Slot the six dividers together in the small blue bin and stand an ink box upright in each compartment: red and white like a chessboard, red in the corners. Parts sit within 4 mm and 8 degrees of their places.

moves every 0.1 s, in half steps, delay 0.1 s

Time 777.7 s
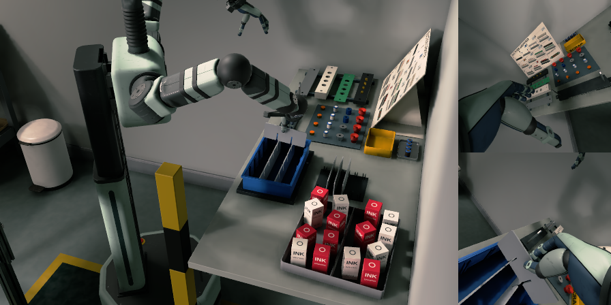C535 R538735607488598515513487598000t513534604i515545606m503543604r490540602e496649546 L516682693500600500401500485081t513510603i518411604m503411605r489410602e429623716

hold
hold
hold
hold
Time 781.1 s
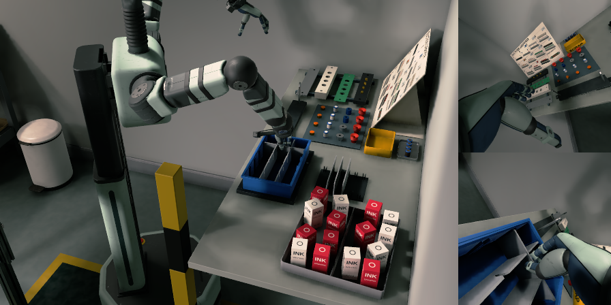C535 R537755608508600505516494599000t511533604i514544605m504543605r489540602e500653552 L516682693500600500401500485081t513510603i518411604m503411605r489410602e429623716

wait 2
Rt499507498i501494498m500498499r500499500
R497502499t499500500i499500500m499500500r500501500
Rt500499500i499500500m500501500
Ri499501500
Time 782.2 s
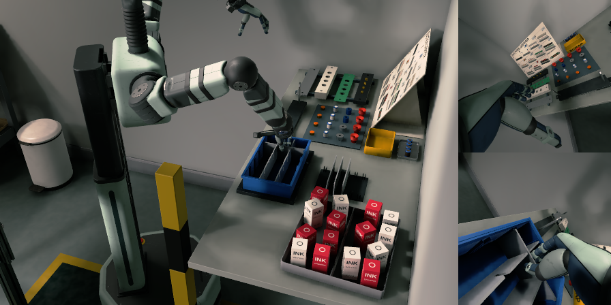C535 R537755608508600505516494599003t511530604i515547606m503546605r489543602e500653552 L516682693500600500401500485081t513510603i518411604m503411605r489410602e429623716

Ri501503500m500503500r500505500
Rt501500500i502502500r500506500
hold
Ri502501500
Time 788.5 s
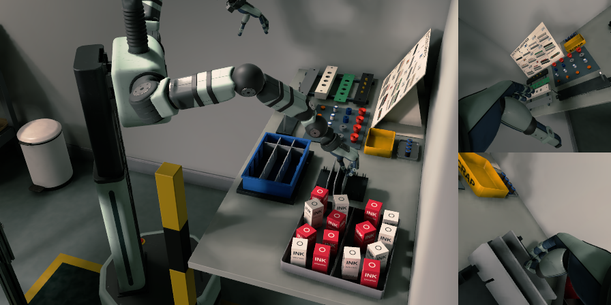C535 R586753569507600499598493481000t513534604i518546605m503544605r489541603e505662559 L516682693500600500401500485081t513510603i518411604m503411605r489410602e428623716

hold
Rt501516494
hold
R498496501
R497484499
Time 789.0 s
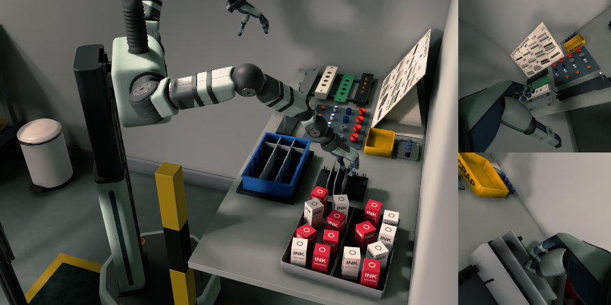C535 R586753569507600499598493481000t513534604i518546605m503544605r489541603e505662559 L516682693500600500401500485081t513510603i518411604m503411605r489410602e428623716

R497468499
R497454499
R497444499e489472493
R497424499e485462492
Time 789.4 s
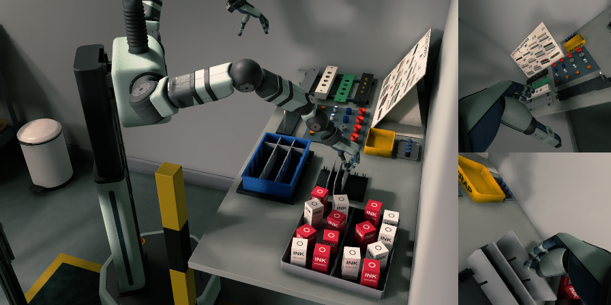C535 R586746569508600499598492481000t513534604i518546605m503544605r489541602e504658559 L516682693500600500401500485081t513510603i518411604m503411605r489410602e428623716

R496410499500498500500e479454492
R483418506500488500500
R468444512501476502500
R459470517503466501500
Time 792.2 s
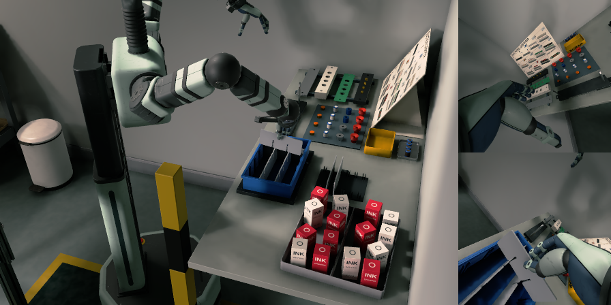C535 R533734595491599511521491597000t513534604i518546605m504543605r489540602e488644537 L516682693499600500401499485081t513510603i518411604m503411605r489410602e429623716

hold
Rt499515493
R498500501500498500500
R499504503501494502500
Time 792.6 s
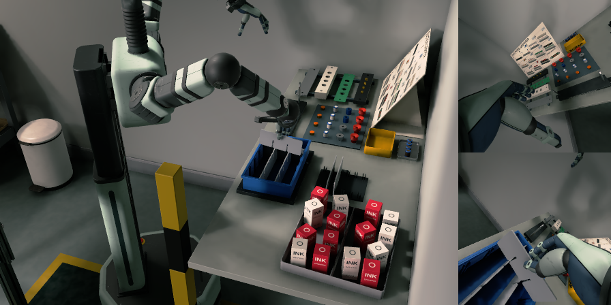C535 R533734595491599511521491597000t513534604i518546605m504543605r489540602e489644537 L516682693500600500401500485081t513510603i518411604m503411605r489410602e428623716

R499508503499490504500
R499508503499490503500
R498508501
R498510501
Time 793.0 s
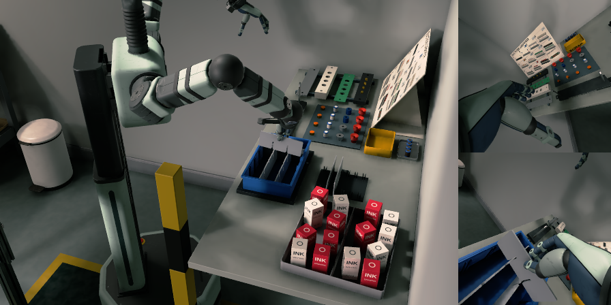C535 R533736596488599510515492599000t513534604i518546605m504543605r489540602e491645539 L516682693499600500401500485081t513510603i518411604m503411605r489410602e429623716

R497510499
R497510499
R499510498
R500508500499500498500
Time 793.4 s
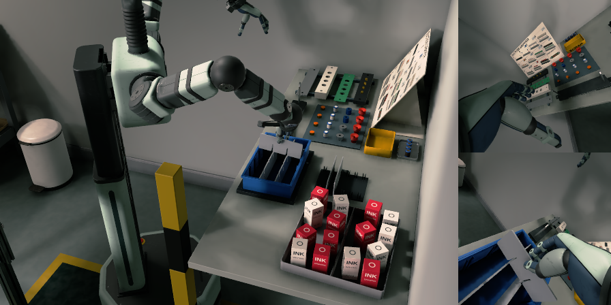C535 R533739595488599510515492599000t513534604i518546605m504543605r489540602e492647539 L516682693500600500401500485081t513510603i518411604m503411605r489410602e428623716

R500506500498500494500
R496506501497500490500e499500498
R494506500496500489500
R494508500497500490500
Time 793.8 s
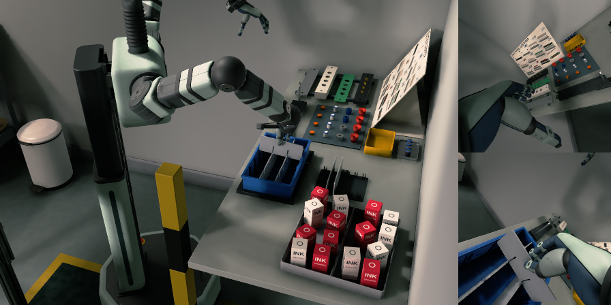C535 R534741596493599508514493599000t513534604i518546605m504543605r489540602e492647539 L516682693500600500401500485081t513510603i518411604m503411605r489410602e429623716

R494510500497500490500
hold
hold
hold
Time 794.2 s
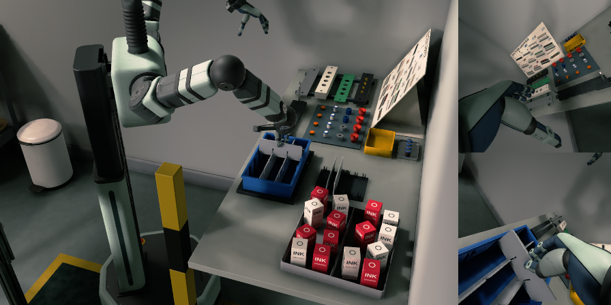C535 R533742596498600507514494599000t513534604i518546605m504543605r489540602e492646539 L516682693500600500401500485081t513510603i518411604m503411605r489410602e429623716

R496518501499500498500
R494538502499500496500
R496548501499500496500
R498546501
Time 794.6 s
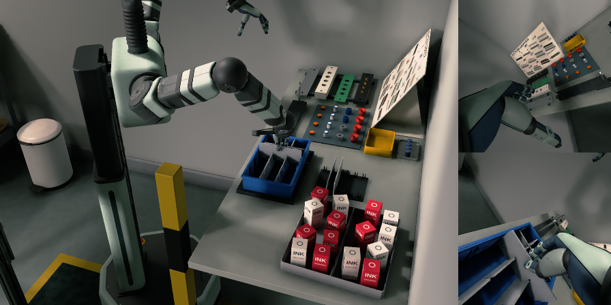C535 R533746596499600506514494599000t513534604i518546605m504543605r489540602e493648540 L516682693500600500401500485081t513510603i518411604m503411605r489410602e429623716

R498534501
R497520499
R498508501
R498502501
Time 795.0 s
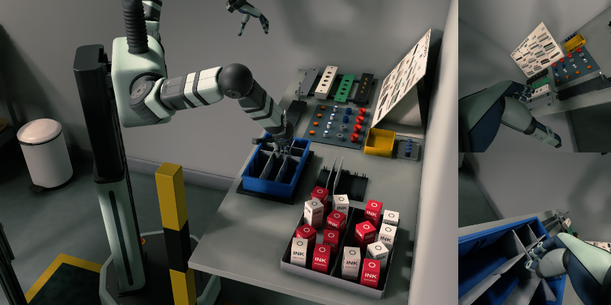C535 R533754596500600506514494599000t513534604i518546605m504543605r489540602e496653541 L516682693500600500401500485081t513510603i518411604m503411605r489410602e429623716

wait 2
Rt499512496i499492497m500498499r501498499
Rt500504499i500497499m500499500r500499500
Rt500499500i500501500m500501500r500501500
hold
Ri500501500m500501500r500501500
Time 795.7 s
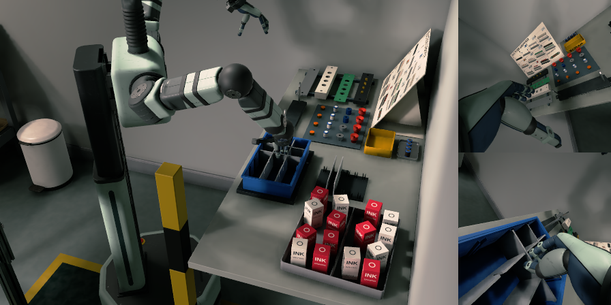C535 R533754596500600506514494599001t513532604i518546606m504544605r489540602e496653541 L516682693500600500401500485081t513510603i518411604m503411605r489410602e429623716

Rt500500499i500501500m500502500r500502500
Rt500497500i500503500m500503500r500504500
Ri500504500m500504500
Rt500497500i500503500
Rt500499500m500503500r500504500
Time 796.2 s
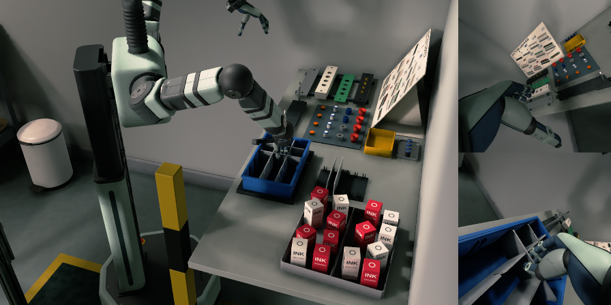C535 R533755596500600506514494599006t513530604i518549605m504547605r489544602e497653541 L516682693500600500401500485081t513510603i518411604m503411605r489410602e429623716

Rr500507500
Rm500502501
hold
Rt500499500
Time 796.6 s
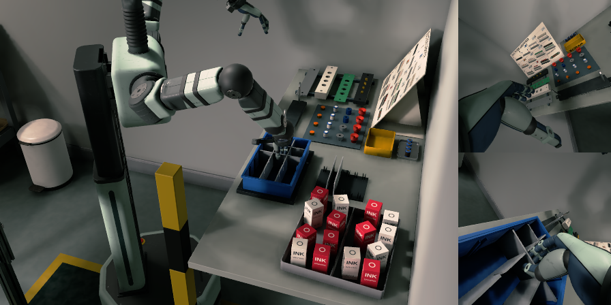C535 R533755596500600506514494599009t513529604i518551606m504550605r489550602e497653542 L516682693500600500401500485081t513510603i518411604m503411605r489410602e429623716

R497496499
R497476499
R497456499
R498442501
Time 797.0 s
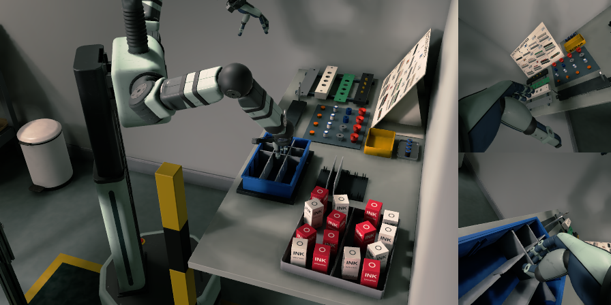C535 R533753596500600506514494599010t513528604i518551606m504550606r489551602e496652541 L516682693499600500401500485081t513510603i518411604m503411605r489410602e429623716

R499436498500502500500
R507440496500510500500
R516454491500518500500
R525474486500526500500
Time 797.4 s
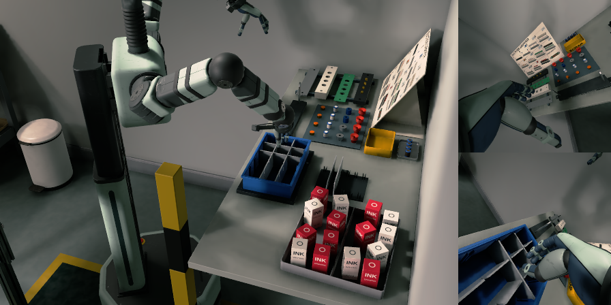C535 R533741596500600506516494599010t513528604i518551606m504550606r489551602e490644539 L516682693500600500401500485081t513510603i518411604m503411605r489410602e429623716

R532490483500534500500
R536498482499536498500
R536498482499536498500
R536498482500538500500
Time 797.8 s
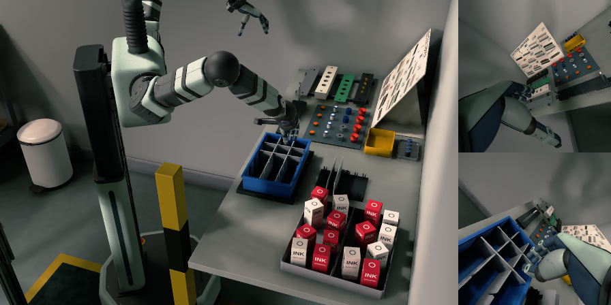C535 R540737592502600506539494592010t513528604i518551606m504550606r489551602e488643538 L516682693500600500401500485081t513510603i518411604m503411605r489410602e429623716

R536498482500538500500
R534498483499538498500
R534498481499538498500e504506499
R534498481499536498500
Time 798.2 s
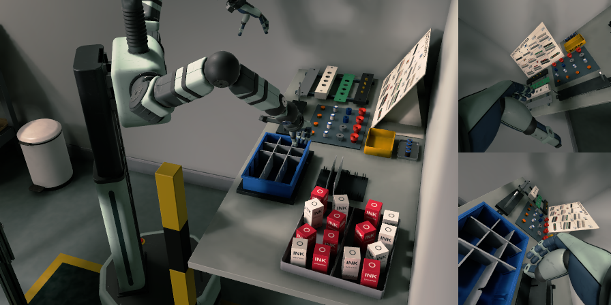C535 R549737588503600505563494577010t513528604i518551606m504550606r489551602e488643538 L516682693500600500401500485081t513510603i518411604m503411605r489410602e429623716

R534500481502536499500
R536500482500536500500
R536500482499538498500
R535498485499538498500
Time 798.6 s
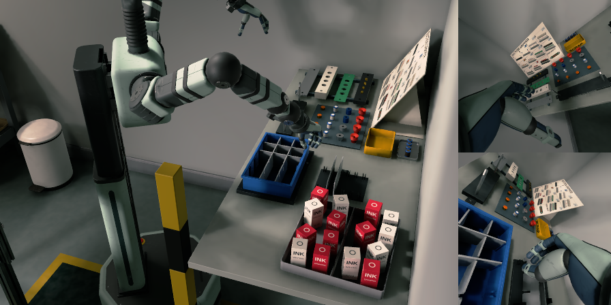C535 R557737584505600504582494557010t513528604i518551606m504550606r489551602e489644539 L516682693500600500401500485081t513510603i518411604m503411605r489410602e429623716

R534498483500538500500
R534498483500536500500
R536498482499536498500
R536498482499538498500
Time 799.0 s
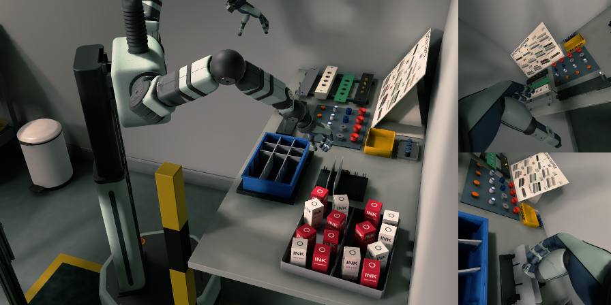C535 R565737580506600503594494532010t513528604i518551606m504550606r489551602e492644543 L516682693500600500401500485081t513510603i518411604m503411605r489410602e429623716

R534500483499538498500
R534498483500536500500
R534500483500536500500
R532506481500536500500
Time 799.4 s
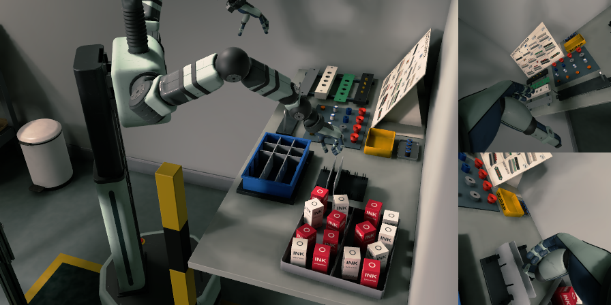C535 R573737576507600501600493505010t513528604i518551606m504550606r489551602e495646550 L516682693500600500401500485081t513510603i518411604m503411605r489410602e429623716

R529514484499532498500
R520526489499522498500
R509534495500512500500
R501524497
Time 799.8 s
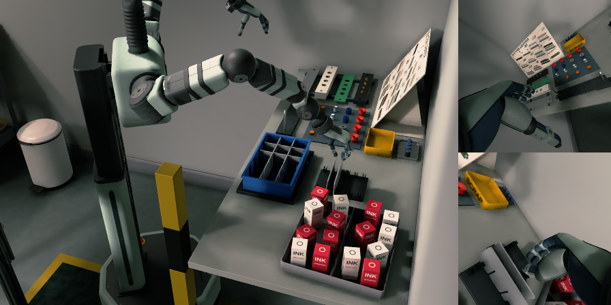C535 R579740573507600499598493482010t513528604i518551606m504550606r489551602e500650556 L516682693500600500401500485081t513510603i518411604m503411605r489410602e428623716

hold
hold
hold
R497498499
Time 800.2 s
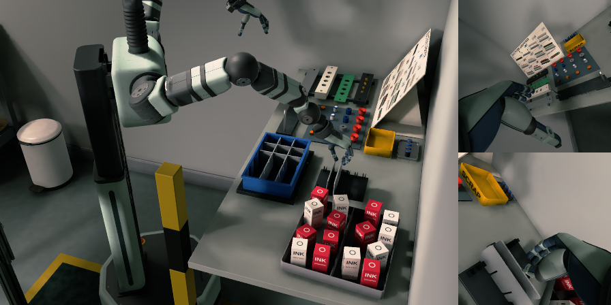C535 R580743572507600499598493480010t513528604i518551606m504550606r489551602e501653557 L516682693500600500401500485081t513510603i518411604m503411605r489410602e428623716

hold
R499506498
R497518499
R497528499
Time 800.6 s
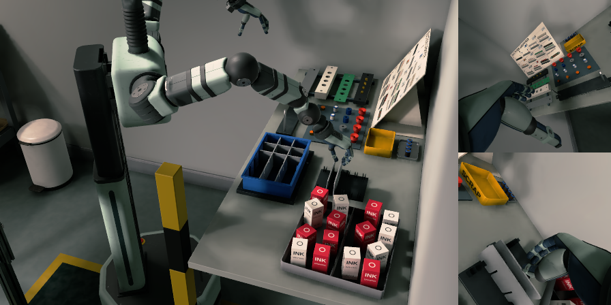C535 R580744572507600499598493481010t513528604i518551606m504550606r489551602e501653557 L516682693500600500401500485081t513510603i518411604m503411605r489410602e428623716

R497532499
R497532499
R497528499
R497520499
